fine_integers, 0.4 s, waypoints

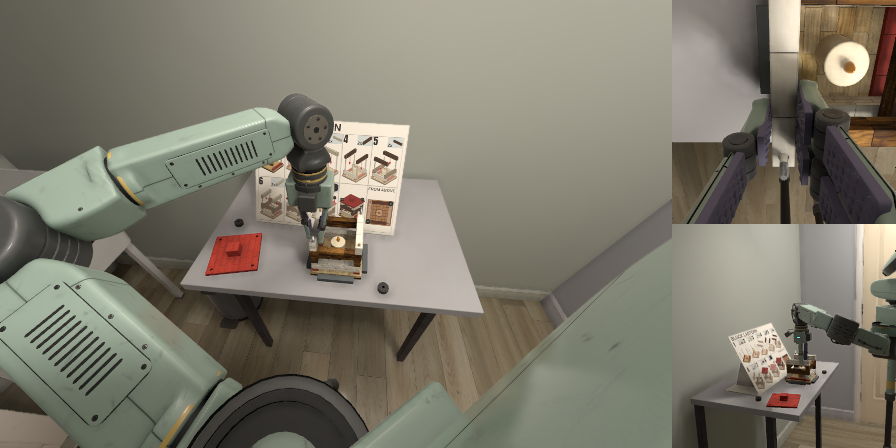R 567 -182 940, 0 0 -100, -59 -81 0, 15. Base. Head -30 45. Camera 226 -40 1330, 61 -35 -71, -50 -87 0
56695,-18171,93975,-29881,9684,81,1499,0,0,0,-5225,7866

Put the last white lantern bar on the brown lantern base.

56692,-18191,93877,-29883,9683,71,4515,-4,-5,-1,-5203,7862
